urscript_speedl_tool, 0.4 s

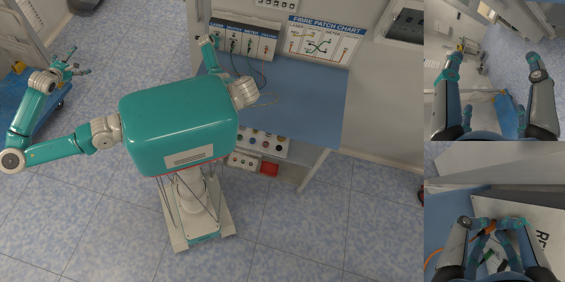R 17 1288 1412, 27 64 72, 84 -52 15, 14, tips 0 -18 121, 12 0 118, 0 10 118, -20 0 122. L -588 936 900, 11 47 88, 91 30 -27, 126, tips 0 73 123, 73 0 123, 0 -73 123, -73 0 123. Base. Camera 1364, -1 87 49, 100 1 0

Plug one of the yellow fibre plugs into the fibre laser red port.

speedl(in_tool([-0.034, 0.004, -0.136, 0.21, 0.18, -0.27]), a=5) # right
rq_move(179) # right
set_thumb([0.000, -0.012, 0.004]) # right
set_index([0.020, 0.000, 0.009]) # right
set_middle([0.000, 0.021, 0.009]) # right
set_ring([-0.009, 0.000, 0.002]) # right
speedl(in_tool([0.000, 0.000, 0.000, 0.00, 0.00, 0.00]), a=5) # left
rq_move(0) # left
set_thumb([0.000, 0.000, 0.000]) # left
set_index([0.000, 0.000, 0.000]) # left
set_middle([0.000, 0.000, 0.000]) # left
set_ring([0.000, 0.000, 0.000]) # left
set_base([0.000, 0.000, 0.000])
